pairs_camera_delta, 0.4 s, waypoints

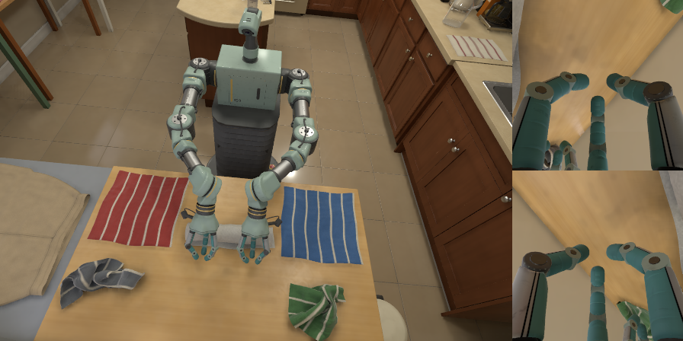R -178 278 906, -11 97 22, 87 -2 50, 24, tips 0 -20 146, 18 10 147, -17 10 147. L -13 290 911, -10 97 22, 86 20 -48, 24, tips 0 21 147, 17 -10 146, -17 -10 147. Base. Camera 1848, 7 -57 -82

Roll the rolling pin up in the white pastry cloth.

R: position x=+5 y=-56 z=+19 grip=+1 thumb thumb_x=+0 thumb_y=+0 thumb_z=+0 index index_x=+0 index_y=+0 index_z=+0 middle middle_x=+0 middle_y=+0 middle_z=+0 | L: position x=+4 y=-57 z=+19 rotation rx=+0.1 ry=+0.0 rz=+0.0 grip=+1 thumb thumb_x=+0 thumb_y=+0 thumb_z=+0 index index_x=+1 index_y=+0 index_z=+1 middle middle_x=+0 middle_y=+0 middle_z=+0 | base forward=+0 left=+0 turn_left=+0.0
